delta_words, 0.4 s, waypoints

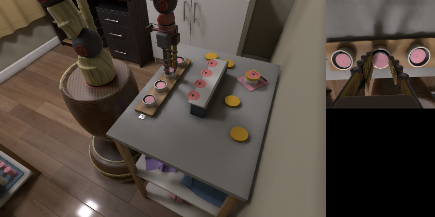R -11 538 697, 1 100 0, -47 0 -88, 36. Base. Camera 601, -6 76 65, 100 7 0

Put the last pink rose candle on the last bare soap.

R right 0 tipaway 0 open 17 B500500500
